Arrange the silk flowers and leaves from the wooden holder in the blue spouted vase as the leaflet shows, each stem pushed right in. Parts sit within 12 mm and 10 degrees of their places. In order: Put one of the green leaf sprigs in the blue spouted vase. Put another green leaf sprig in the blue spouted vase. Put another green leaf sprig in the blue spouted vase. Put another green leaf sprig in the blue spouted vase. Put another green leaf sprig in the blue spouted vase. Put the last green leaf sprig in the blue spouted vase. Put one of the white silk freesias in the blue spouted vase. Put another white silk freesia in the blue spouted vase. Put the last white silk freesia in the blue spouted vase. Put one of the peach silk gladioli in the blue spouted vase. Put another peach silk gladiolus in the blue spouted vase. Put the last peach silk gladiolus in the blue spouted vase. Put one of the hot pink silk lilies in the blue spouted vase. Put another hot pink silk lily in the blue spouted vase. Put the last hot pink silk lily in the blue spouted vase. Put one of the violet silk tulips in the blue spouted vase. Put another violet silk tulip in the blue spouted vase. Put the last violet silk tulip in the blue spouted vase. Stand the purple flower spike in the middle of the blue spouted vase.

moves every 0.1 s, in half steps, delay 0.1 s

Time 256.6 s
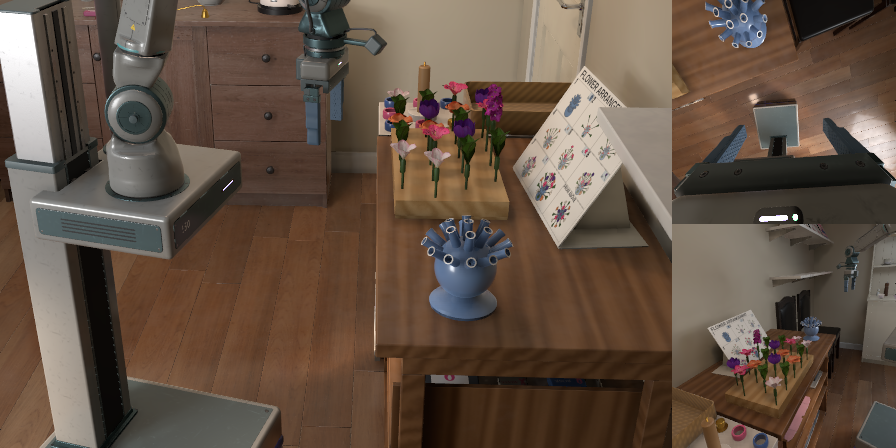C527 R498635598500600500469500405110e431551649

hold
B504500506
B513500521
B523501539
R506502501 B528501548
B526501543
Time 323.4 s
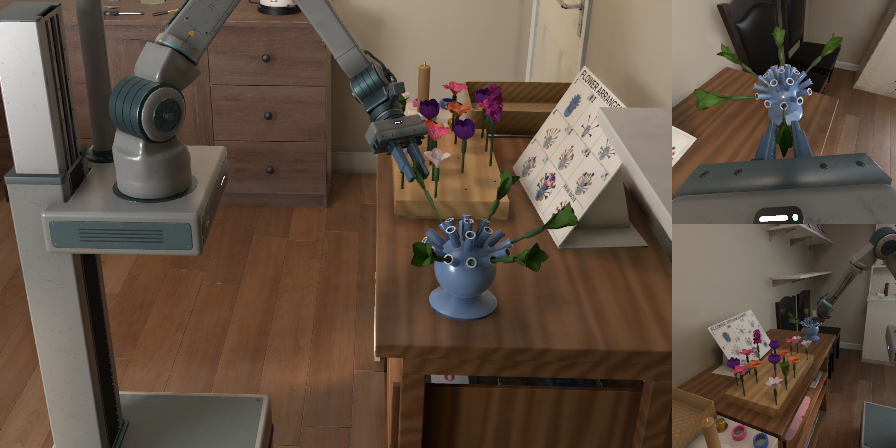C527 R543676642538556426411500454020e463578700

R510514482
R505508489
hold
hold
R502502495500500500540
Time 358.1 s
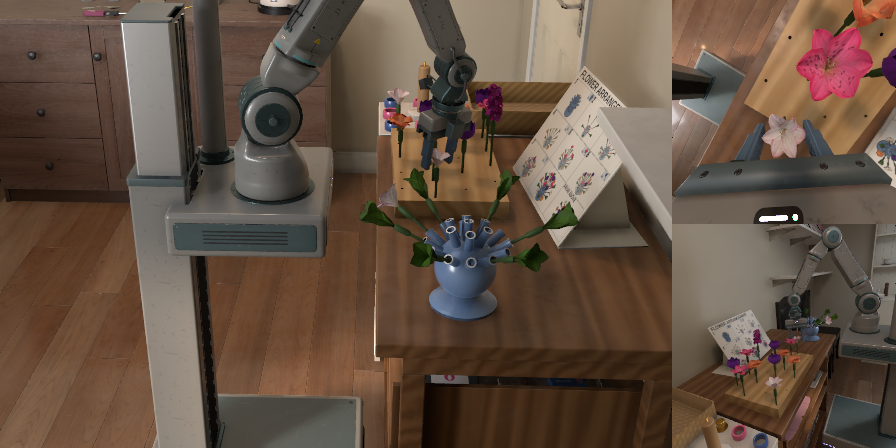C527 R558693699490598514583500556051e522564661

R500500500500500500490
R500500500500500500490
R500500500500500500490
R500500500500500500490
R500500500500500500490
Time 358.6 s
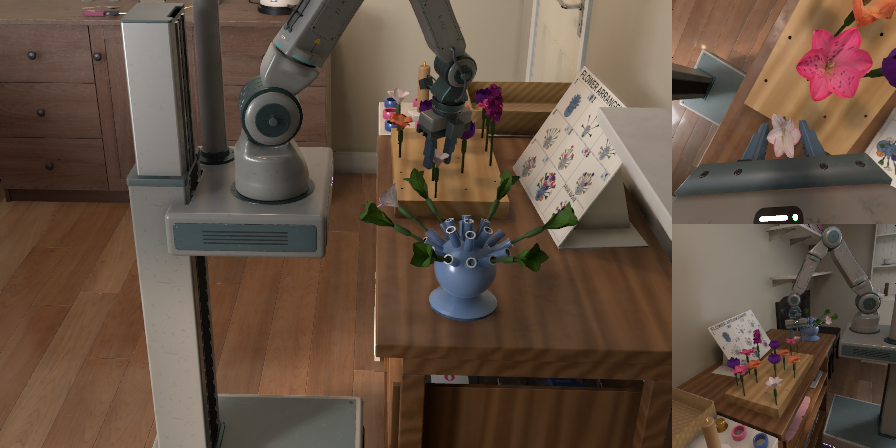C527 R558693699490598514583500556040e522564661

R500500500500500500490
R501500498500500500490
R501500498500500500490
R500500500500500500490
R500496500500500500490
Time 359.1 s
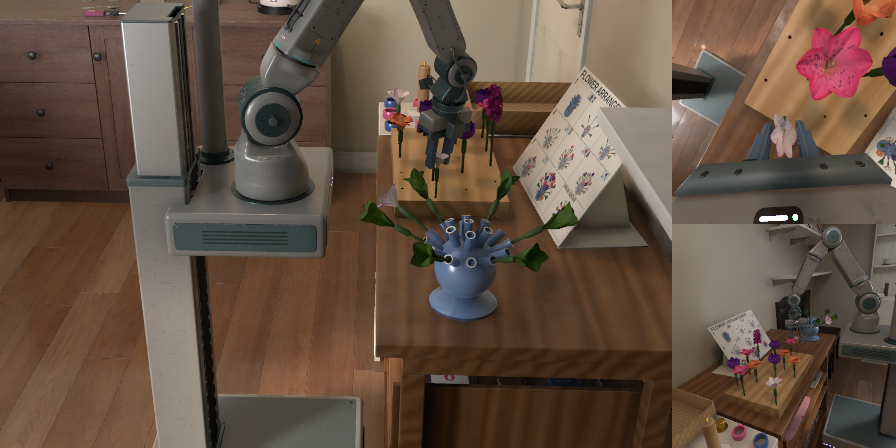C527 R558693699490598514583500556031e522564661

R500474500500500500490
R500450500500500500490
R502436496500500500490
R507432488497502501500
R523430467493512506500
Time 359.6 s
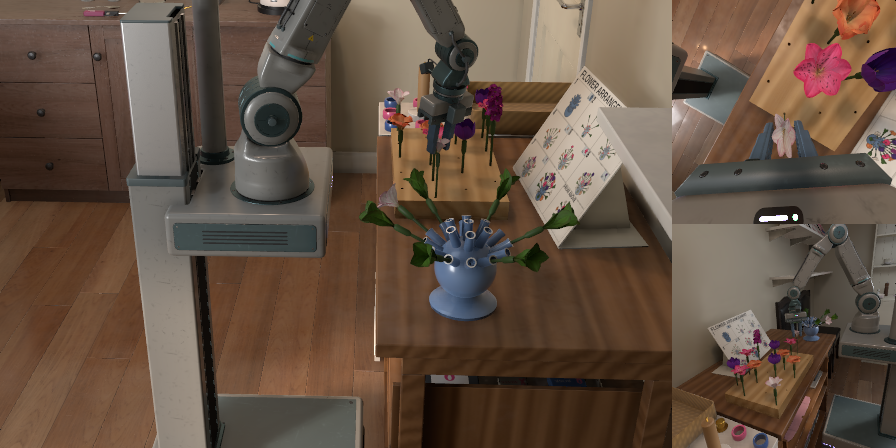C527 R558683698490599514583500556028e516560659

R538430443487524510500
R543438427481536513500
R541448422474544515500
R538456423469550517500
R535462421467552516500
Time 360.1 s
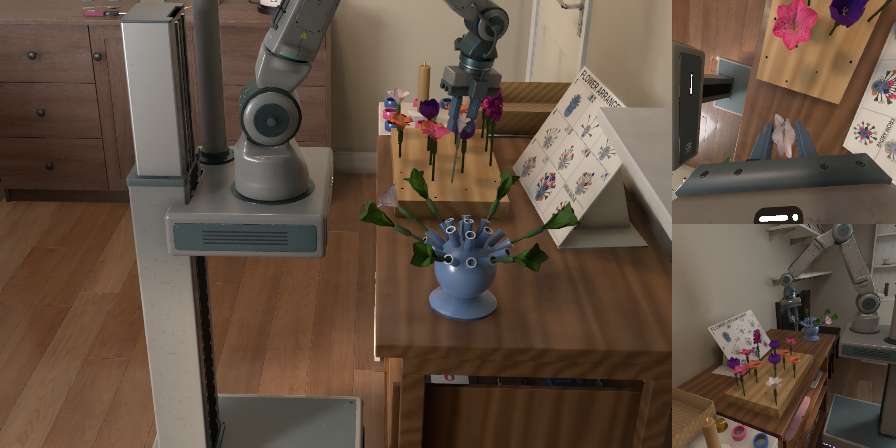C527 R568666682483598502595516528028e510557657

R532468418466552513500
R531472415465552511500
R532480413465552511500e539522511
R535486415464550512500
R538492418464550512500
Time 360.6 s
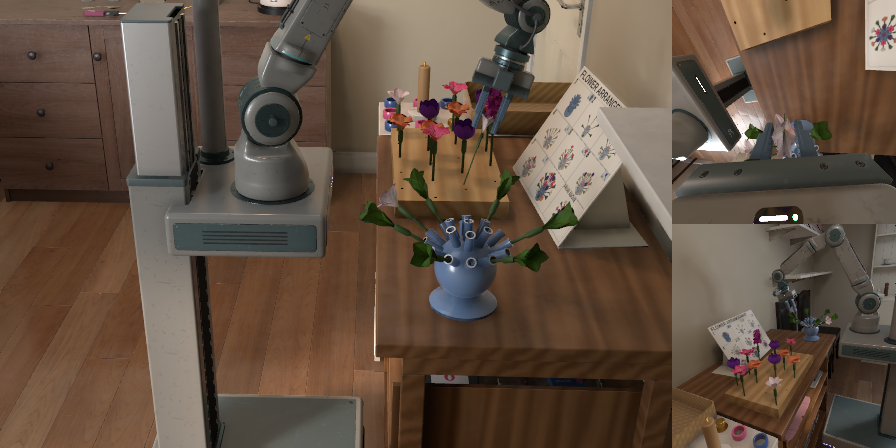C527 R576658660468593484593527474028e518561658

R543500418462550512500
R549510423460548511500
R556518433460546511500
R563524442458546510500
R569532447458542510500
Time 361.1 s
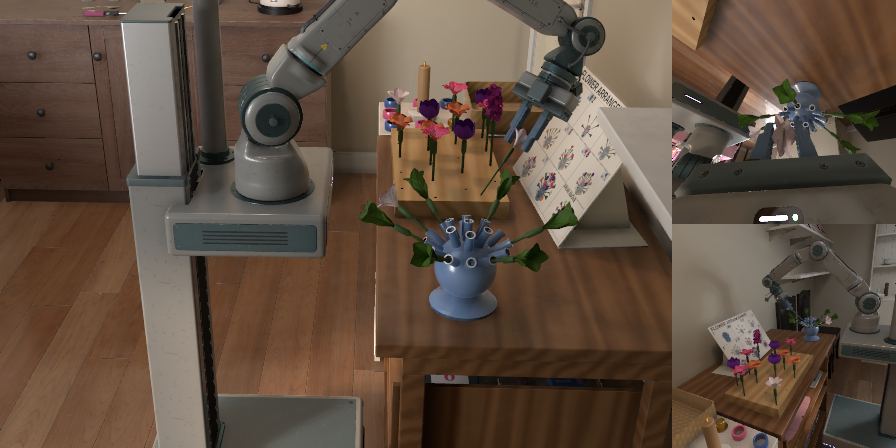C527 R589660640448581472568518428028e537575659

R573544454464534508500
R573552458471526507500
R551550468483514503500
R527542479493506501500
R508524492
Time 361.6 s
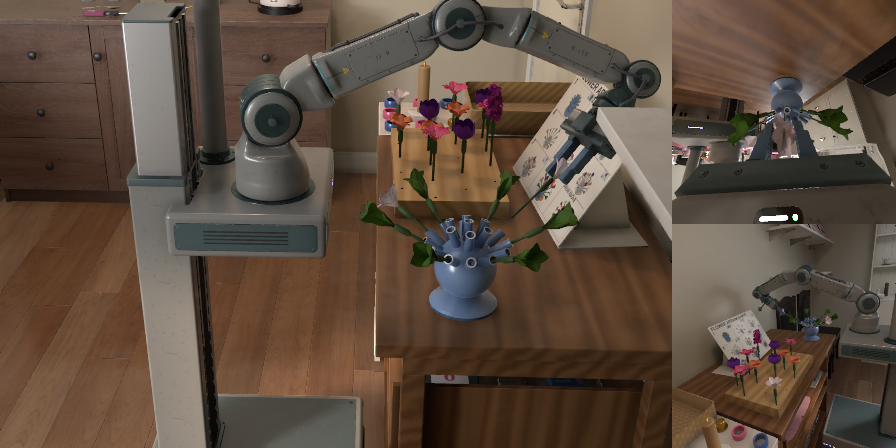C527 R605671630436569466547500412028e558604658

hold
R500502500
hold
hold
R483502490
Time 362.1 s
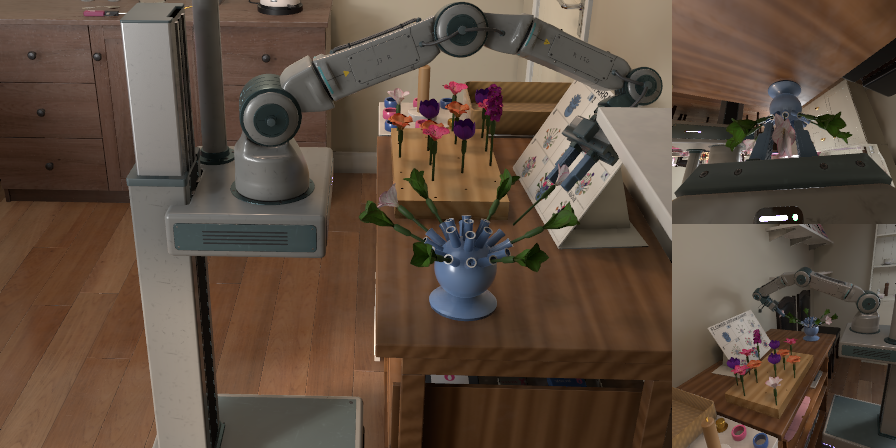C527 R606673629436569466547500412028e560607657

R468506484
R468510484
R479516488
R483518490
R481516489
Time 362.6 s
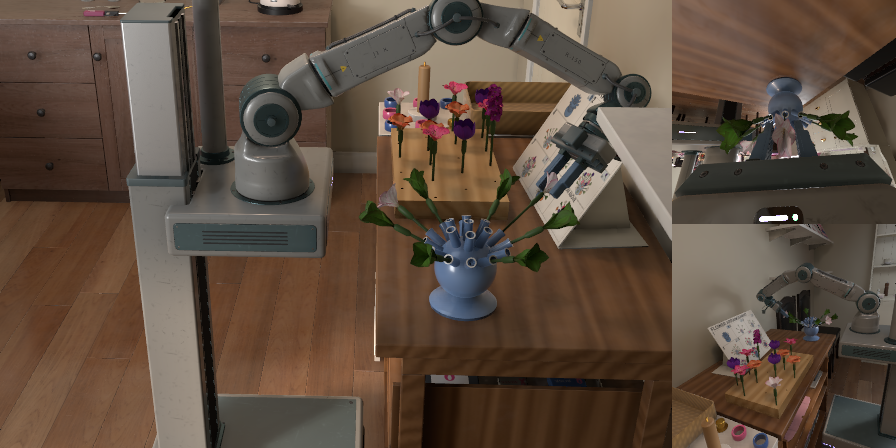C527 R600676626436569466547500412028e557602657

R477516488
R477518488
R479516488
R483512490
R489508495
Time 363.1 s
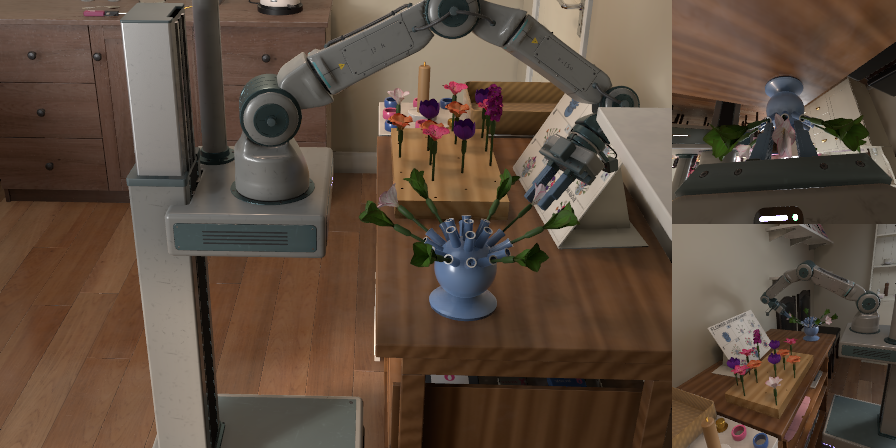C527 R594680623436569466547500412028e555599656

R495502498
hold
hold
R496502498500500500540
R496504498500500500540
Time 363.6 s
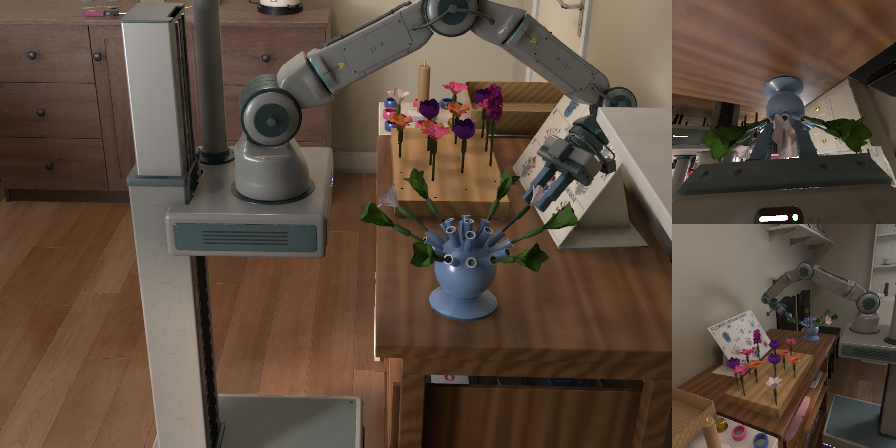C527 R594681623437569466547500412028e555598657

R497502497500502500540
hold
R500500500500500500500
hold
hold
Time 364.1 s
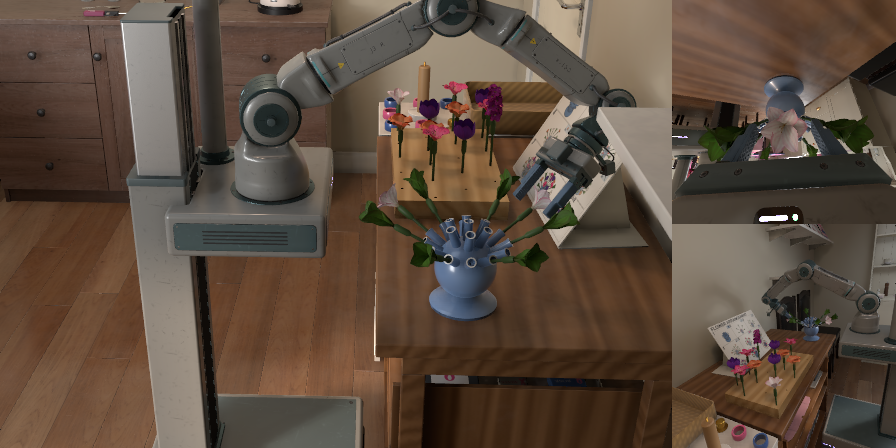C527 R593681622436569466547500412076e555598656

hold
R518482508
R535468520
R537462534
R526468544
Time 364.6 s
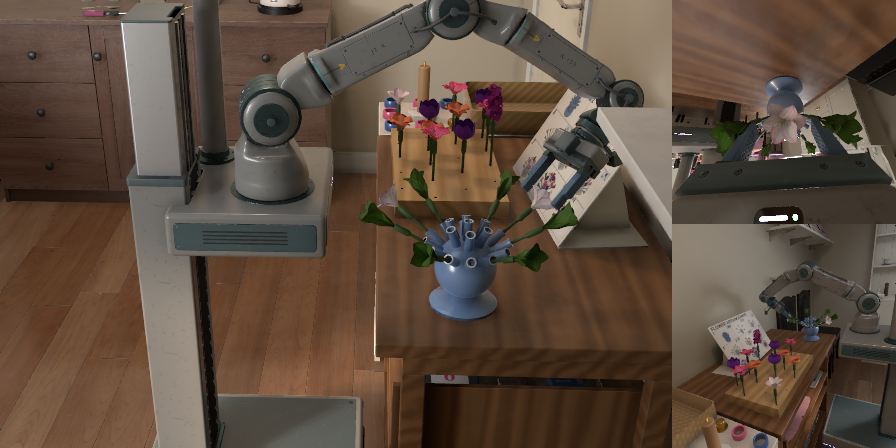C527 R598677625436569466547500412076e556599657

R507474569498500499500
R489480594
R477486606496500498500
R470490607496500500500
R466492607495498498500
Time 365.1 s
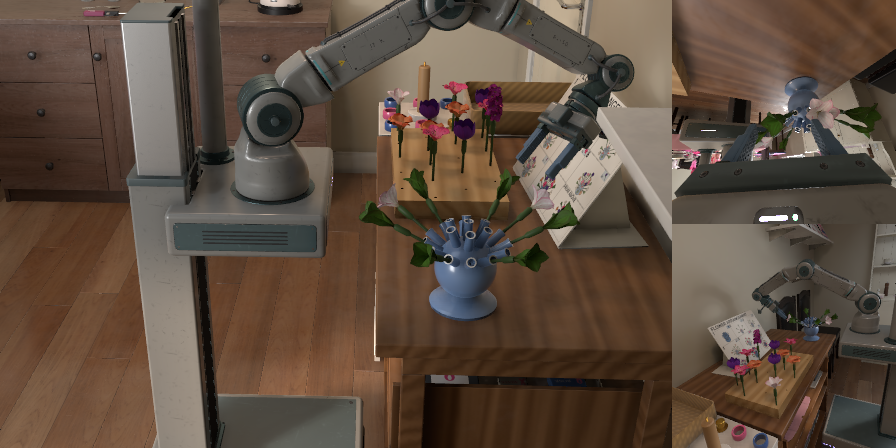C527 R597671647437569465547497412076e553597666

R466494607495498498500
R466496607497498497500e470484559
R468498606499498493500
R468496608501498487500
R468498608505498485500
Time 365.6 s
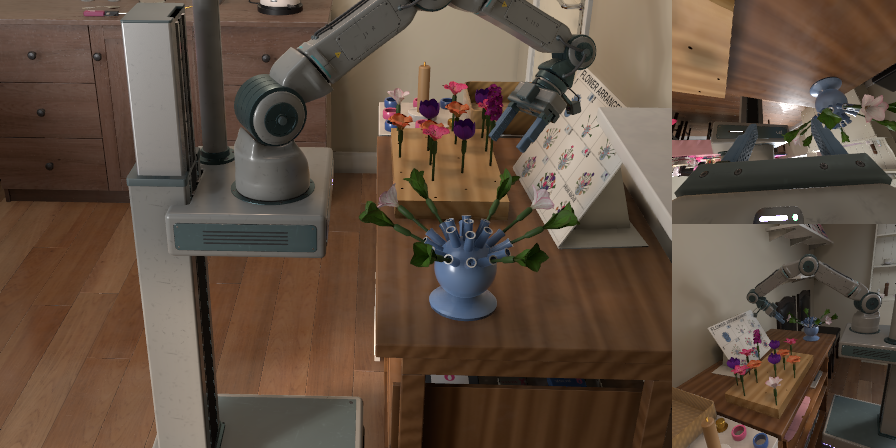C527 R588670675441571461549492413076e546592681

R472500608507496484500
R473500611509496480500
R473498611512496477500
R473498611512496477500
R473498611514494478500
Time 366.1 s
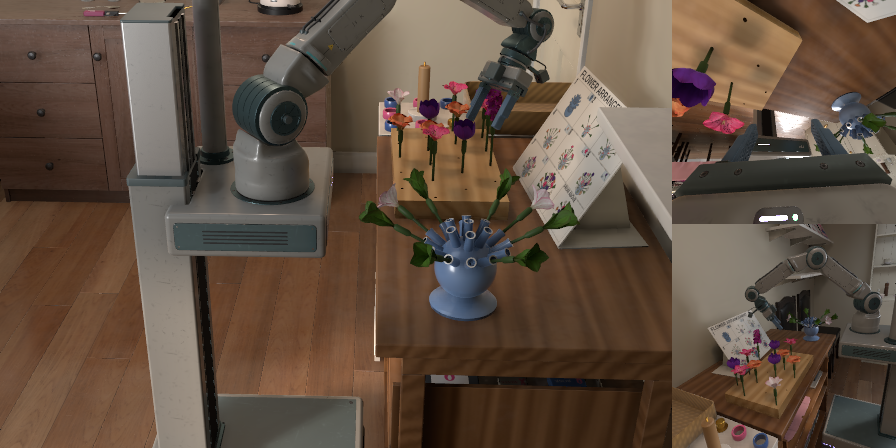C527 R581670704457583465550490414076e535585691

R472500612514494478500
R470498612516494479500
R470500612518494479500
R469500611520494480500
R467500610520492480500
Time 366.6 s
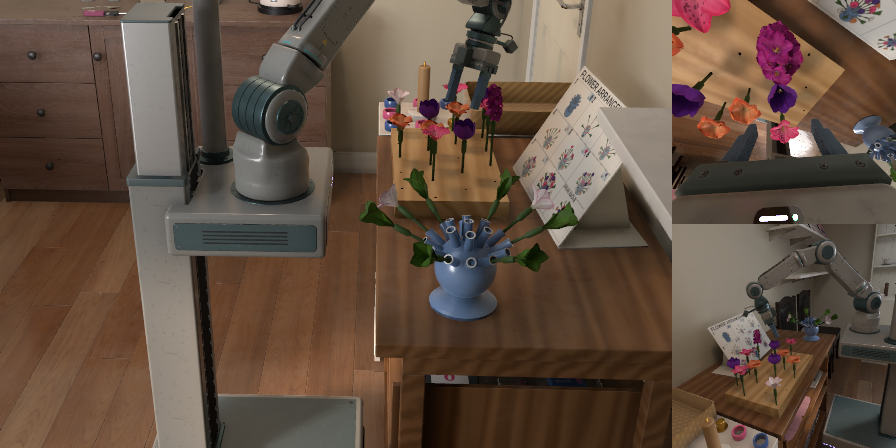C527 R573670734476594475553491416076e524581698

R463500608520492478500
R460500609522492479500
R457500608521492481500e456492526
R456502605521492481500
R453504606520492480500
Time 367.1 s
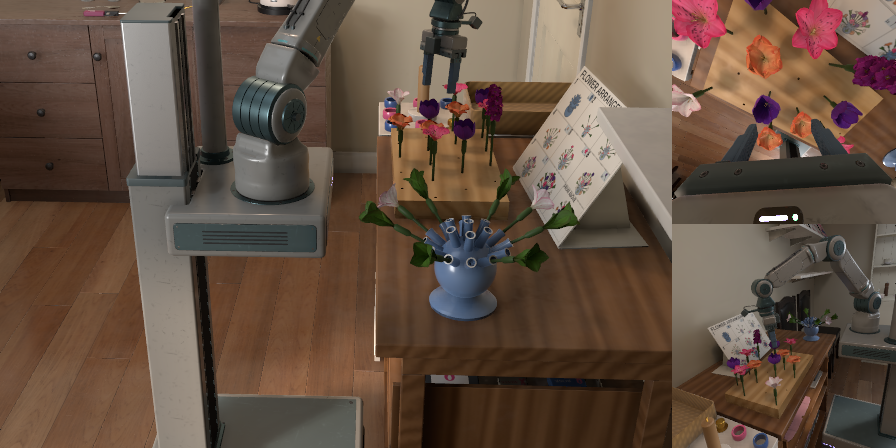C527 R563670763495600492558497419076e514578705

R451504605520492480500
R448506602519494482500
R447510599515494485500
R449518596512496488500
R452528588508496492500
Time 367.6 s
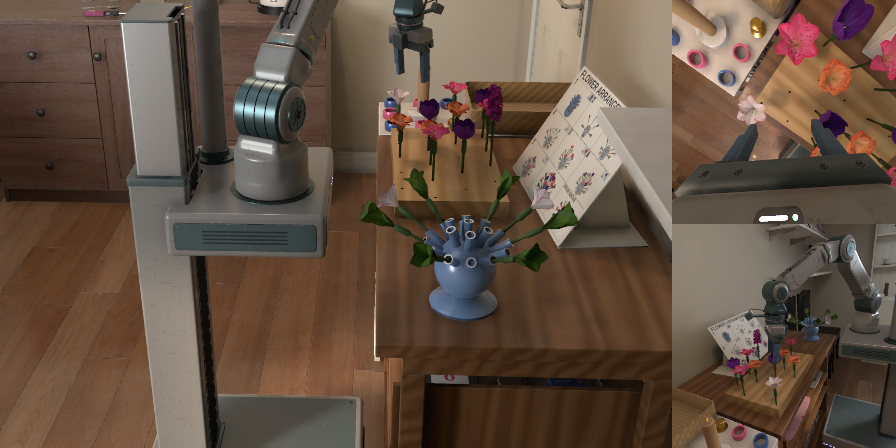C527 R550672790511599508563499422076e504580714

R465532563504498495500
R480532535
R492520514
R498508504502500501500
hold
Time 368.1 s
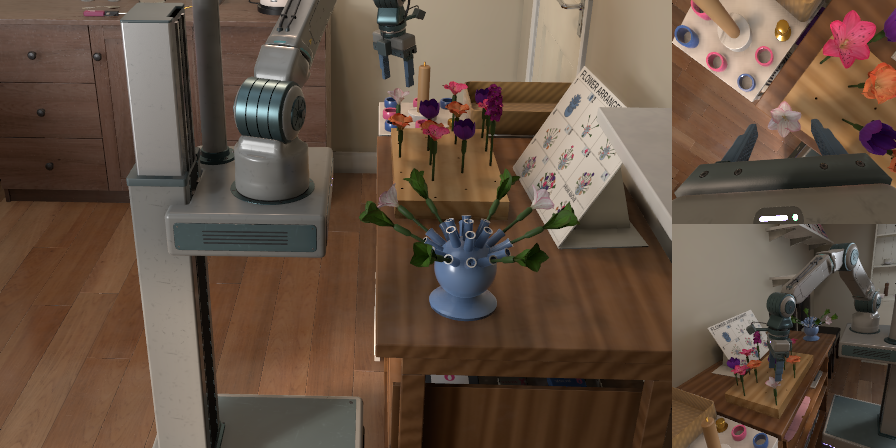C527 R543679802513599510564499423076e500588723

hold
hold
R504520500
R508538501
R507550503
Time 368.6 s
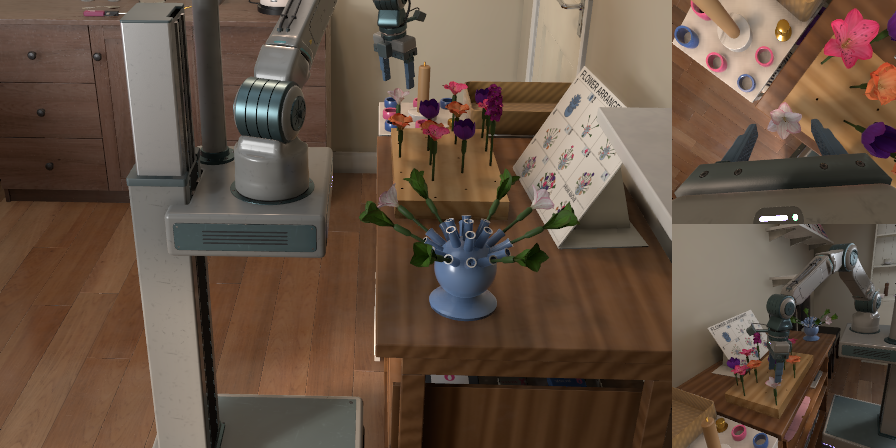C527 R544682802513599511564500423076e501589723

R504546502
R502540501
R502532501
R502518501
hold
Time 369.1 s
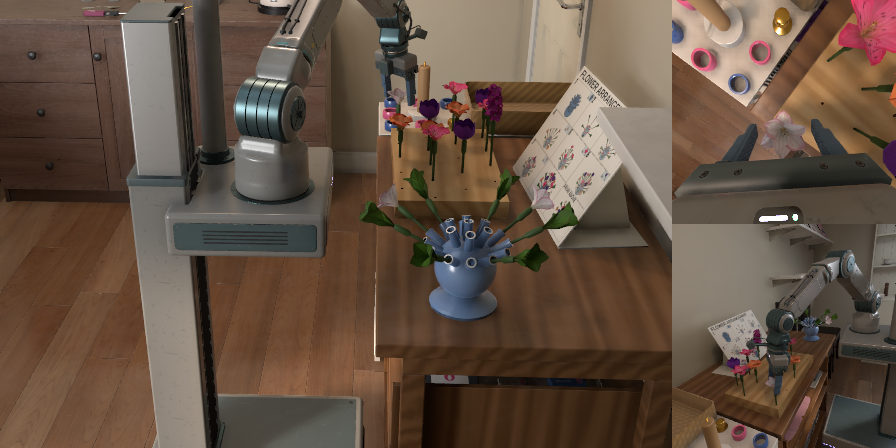C527 R545692803513599511564500423076e503594726

hold
R500498500500500500460
R500500500500500500460
R500500500500500500460
R500500500500500500490
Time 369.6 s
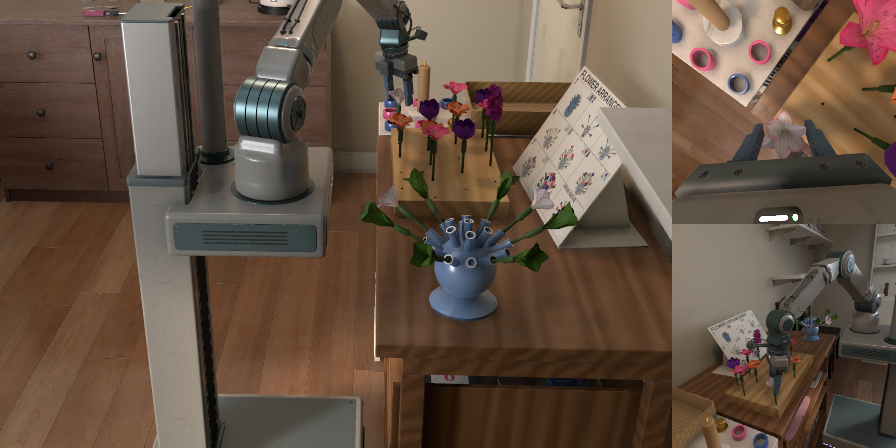C527 R545692803513599511564500423056e503595726

R500500500500500500490
R498500499500500500490
R498500499500500500490
R500500500500500500490
R500502500500500500490
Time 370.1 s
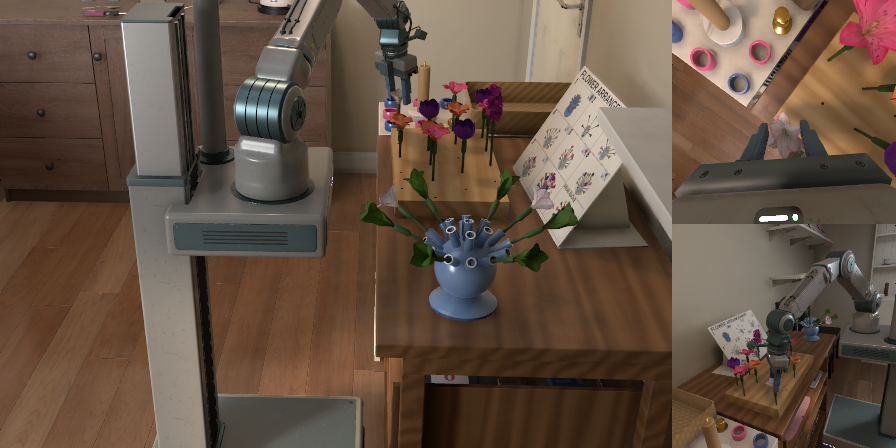C527 R545692803513599511564500423043e503595726

R500502500500500500490
R500502500500500500490
R500502500500500500490
R501502498500500500490
R501502498500500500490
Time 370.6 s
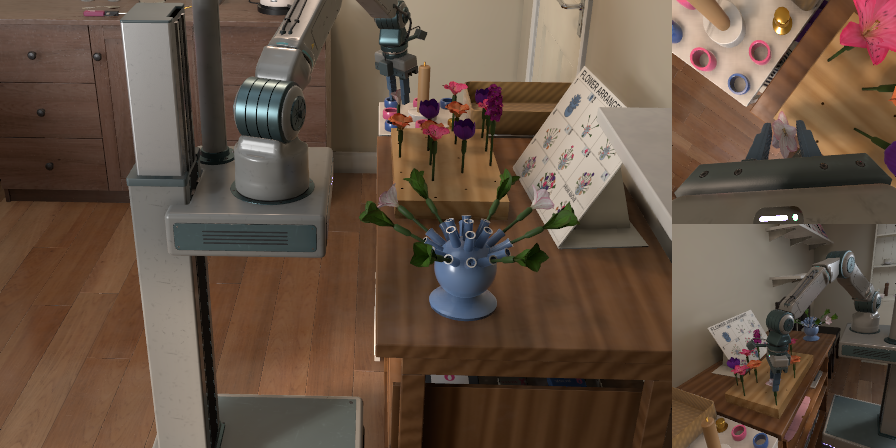C527 R545692803513599511564500423034e502595726

R501498498500500500490
R500478500500500500490
R500452500500500500490
R500434496500500500490
R504430486502500501490
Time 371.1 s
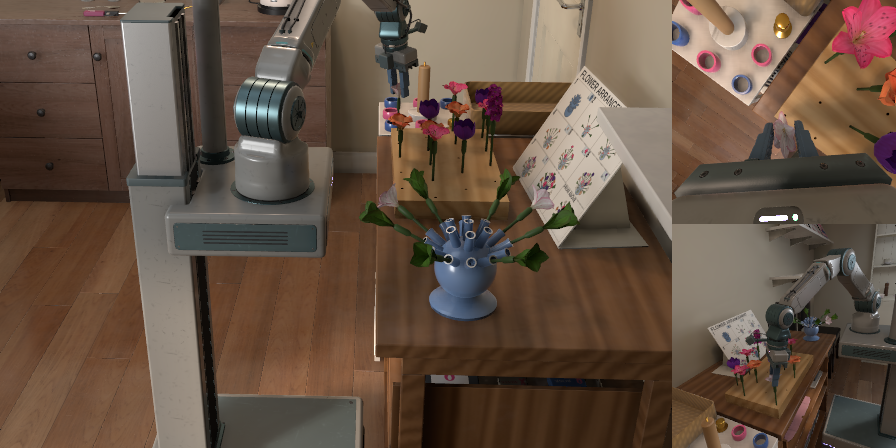C527 R545686803513598511564500423029e502593725

R509432460505504502500
R512432433511508505500
R514438414518514508500
R515448406524518511500
R516456404528524517500
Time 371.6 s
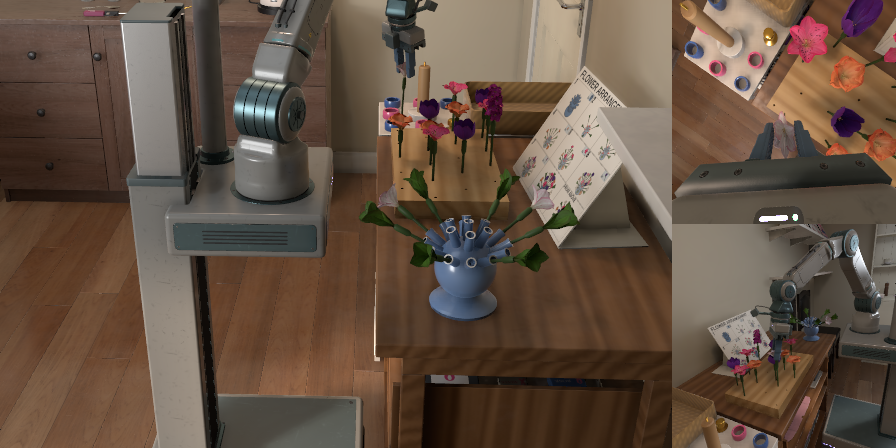C527 R548669788511597521558511419028e502576710

R517458402531530520500
R517460402530536526500e504446397
R516464400530540531500e500456402
R516466400530540535500
R516468400530540537500
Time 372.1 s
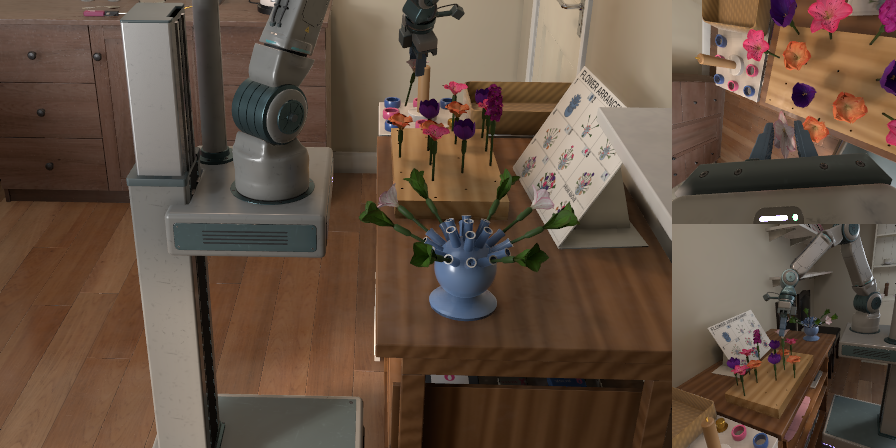C527 R552659762501589545525544414028e503560683

R514470399528538541500
R514472399527536543500
R515472397526534544500
R515474397525532546500
R513476396522530549500
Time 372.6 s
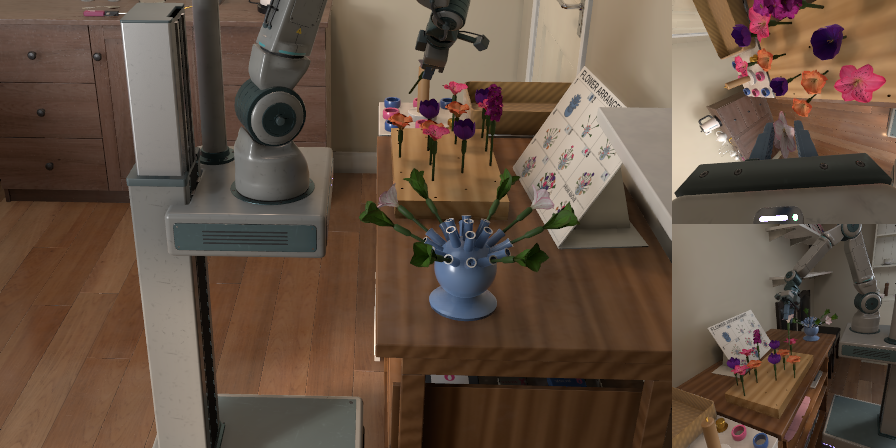C527 R555651735489573568476564427028e501554663

R514480395516528548500
R513484392508528547500
R512488389501528548500
R512490389497526547500
R513492387493526545500
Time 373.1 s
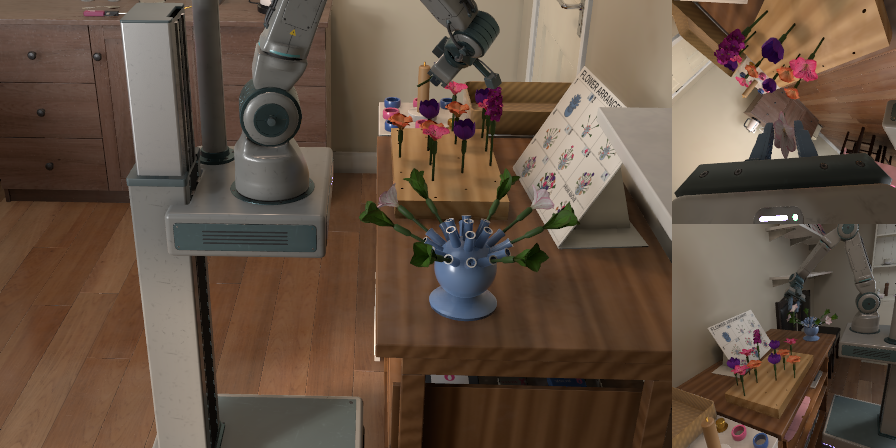C527 R558646707482559579432550446028e503554654

R511496387491526544500
R510498388490528543500
R510502388488528543500
R509504386487528540500
R509504386488528538500
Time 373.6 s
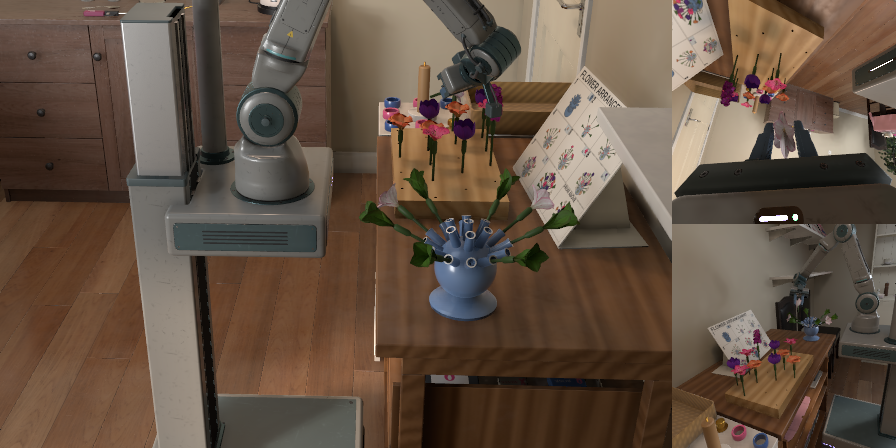C527 R561645677479557579408515465028e507555647

R506506387486528536500
R506508387489526530500
R506510387489524524500e530516476
R505512389490520517500
R505514391491516511500
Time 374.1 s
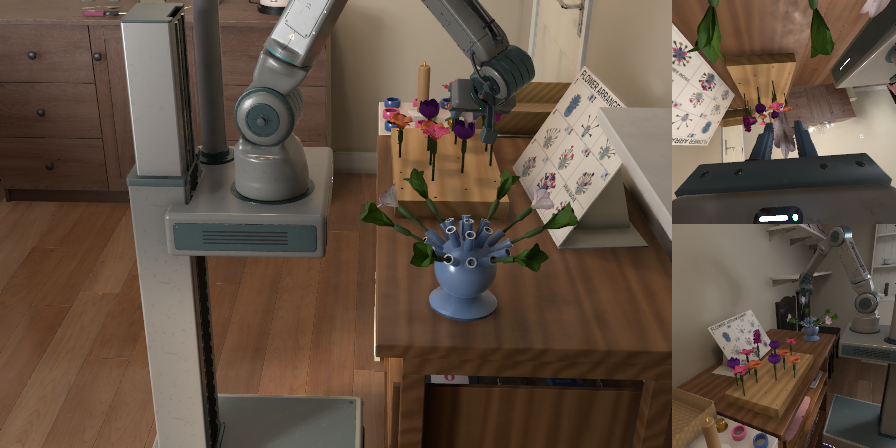C527 R563647647483560578402487489028e513558640

R504514388493512506500
R503516385494510499500
R501518389494506493500
R498518390495504491500
R498518390495504491500
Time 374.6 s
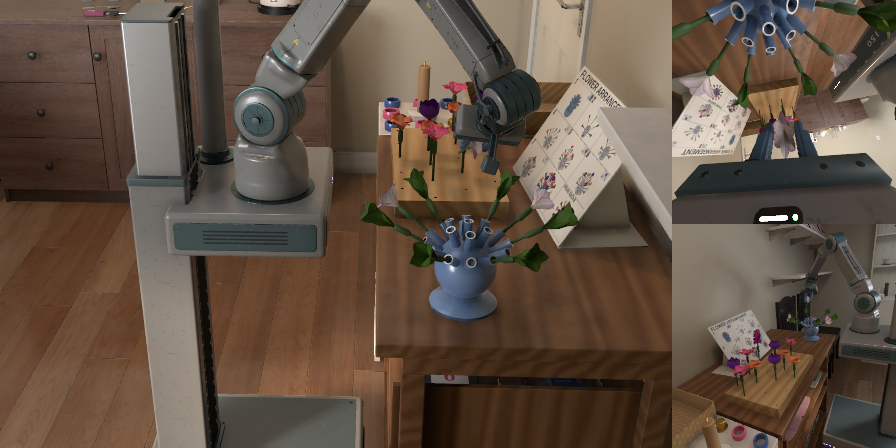C527 R563651618490564576401486499028e520564629

R499520388496504489500
R496522389496504489500
R496524389495504491500
R496524391495502491500
R496526391495502491500
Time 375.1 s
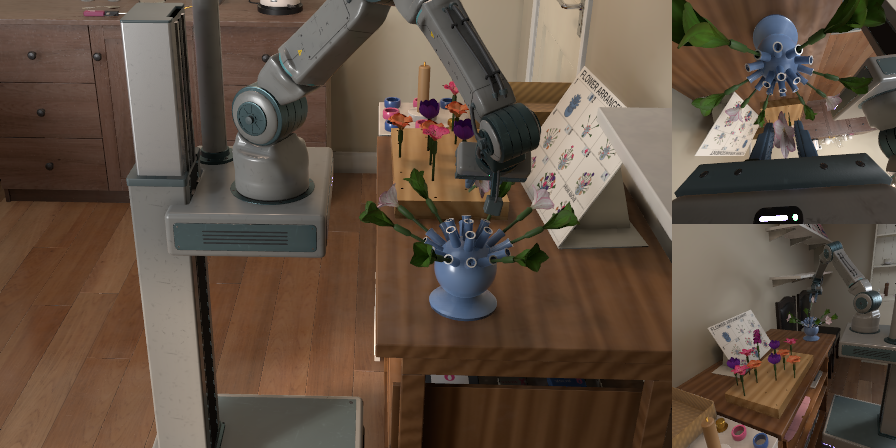C527 R562656588498568574400494503028e525574614

R493532392497502492500
R494536395498502495500
R493546403497502497500
R492552418497502497500
R494552449
